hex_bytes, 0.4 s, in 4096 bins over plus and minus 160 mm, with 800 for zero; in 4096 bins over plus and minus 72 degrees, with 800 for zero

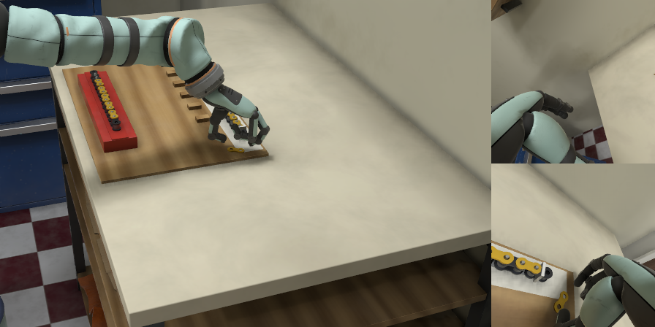R 7 578 969, -1 100 0, 99 1 -17, 22, tips 14 15 91, 14 63 92, 5 36 62. L -416 251 1427, 0 100 0, -73 0 -69, 81, tips 13 10 103, 18 -89 104, 3 -90 105. Camera 1426, 2 54 84, 100 -4 0

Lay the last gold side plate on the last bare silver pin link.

7F980480B800800800B938008008008008008008008008007FD8047FF800800800000800800800800800800800800800
